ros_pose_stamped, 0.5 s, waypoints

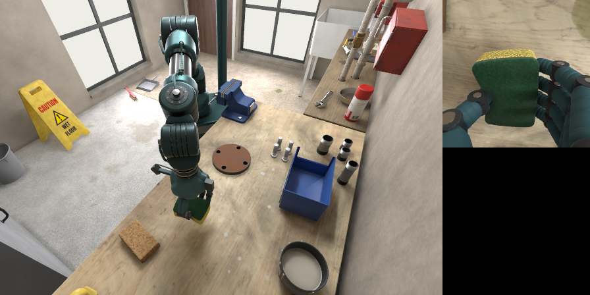R 700 -112 81, 6 -1 -100, -83 56 -5, 45, tips 0 -34 144, 35 28 146, 12 28 147, -12 28 147, -35 28 146. Camera 1040 -108 650, -68 17 -71, 25 97 -1
pose: {position: {x: 0.6998, y: -0.1123, z: 0.0807}, orientation: {x: -0.468, y: 0.883, z: -0.016, w: 0.023}}
gripper: {position: 0.0446}
thumb: {thumb_x: 0.0000, thumb_y: -0.0344, thumb_z: 0.1442}
index: {index_x: 0.0345, index_y: 0.0278, index_z: 0.1464}
middle: {middle_x: 0.0115, middle_y: 0.0282, middle_z: 0.1465}
ring: {ring_x: -0.0115, ring_y: 0.0284, ring_z: 0.1466}
little: {little_x: -0.0345, little_y: 0.0278, little_z: 0.1464}

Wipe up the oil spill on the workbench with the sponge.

pose: {position: {x: 0.6095, y: -0.1290, z: 0.0676}, orientation: {x: -0.469, y: 0.883, z: -0.016, w: 0.017}}
gripper: {position: 0.0325}
thumb: {thumb_x: 0.0000, thumb_y: -0.0314, thumb_z: 0.1445}
index: {index_x: 0.0345, index_y: 0.0268, index_z: 0.1464}
middle: {middle_x: 0.0115, middle_y: 0.0263, middle_z: 0.1466}
ring: {ring_x: -0.0115, ring_y: 0.0256, ring_z: 0.1464}
little: {little_x: -0.0345, little_y: 0.0268, little_z: 0.1464}
